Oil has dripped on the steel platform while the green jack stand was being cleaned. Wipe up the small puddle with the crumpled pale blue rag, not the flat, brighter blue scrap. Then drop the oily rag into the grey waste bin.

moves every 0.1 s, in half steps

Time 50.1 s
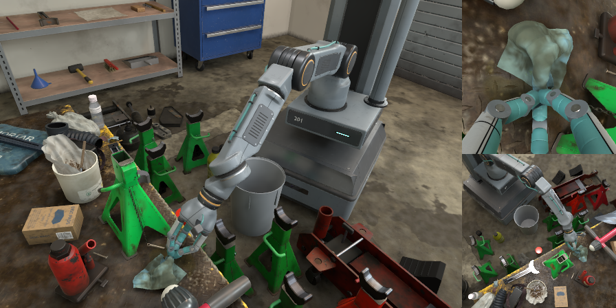C537 R472670371449578463425480563000t500494648i507502649m492506649e542580449

R514498487
R511498484
R506498481497500503500
R500498479
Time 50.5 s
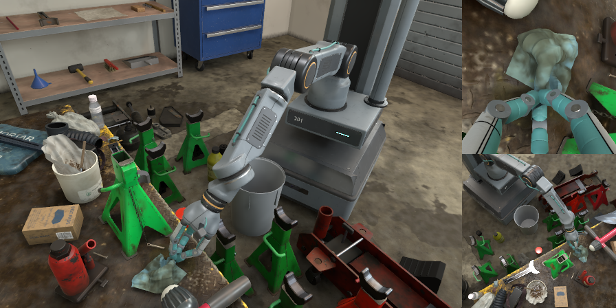C537 R473670368448577463425480563000t500494648i507502649m492506649e543581448

R493498481496500505500
R486498485496500505500
R482498491
R480498496497500503500
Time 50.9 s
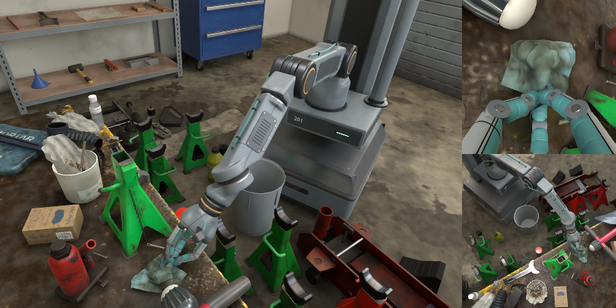C537 R471670366447575462425479563000t500494648i507502649m492506649e543585447

R480496505
R481496509
R483496514
R489498517
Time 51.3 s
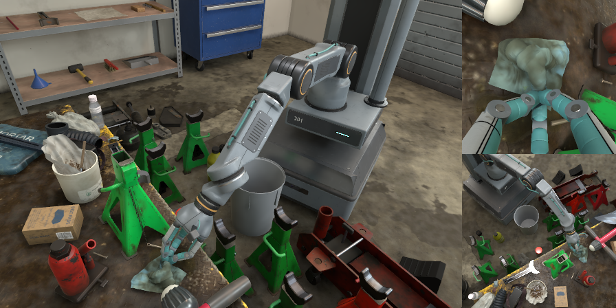C537 R468670367446575461426479563000t500494648i507502649m492506649e542586448

R494496521501500498500
R500496521501500496500
hold
hold
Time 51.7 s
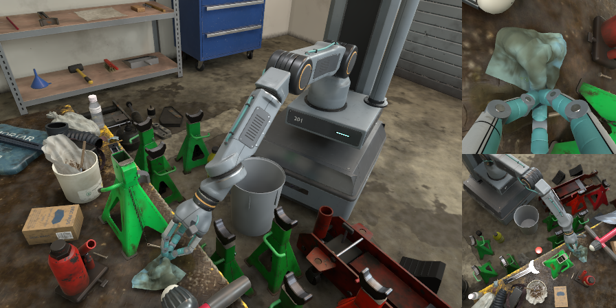C537 R468670370447576461425480563000t500494648i507502649m492506649e541583449

R501498502
hold
hold
R504498501
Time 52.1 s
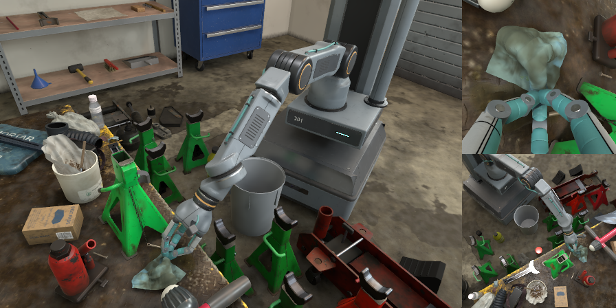C537 R468670370447576462425480563000t500494648i507502649m492506649e541583449

R506498502502500499500
R512496503
R517496507503500497500
R524496509504500495500
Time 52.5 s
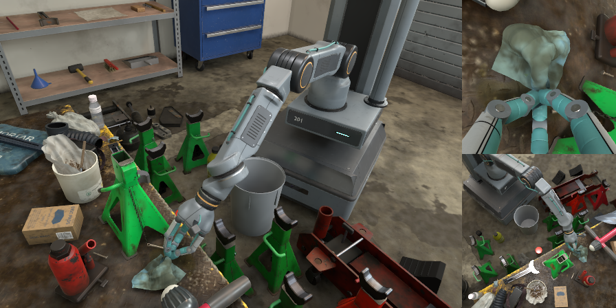C537 R470670370448577463425480563000t500494648i507502649m492506649e541582449

R528498510504500495500
R533498510504500495500
R535498510504500493500
R535496510504502493500
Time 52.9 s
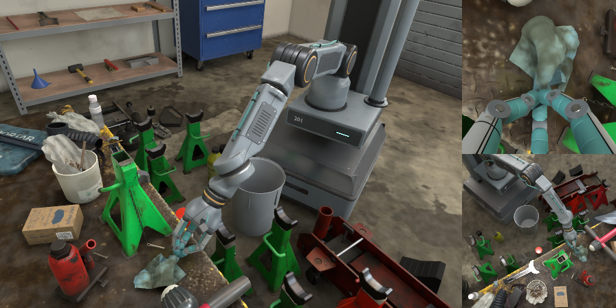C537 R475670372451579464424481563000t500494648i507502649m492506649e543578449

R534498512504502493500
R530496511504500495500
R525496507504500495500
R519498506
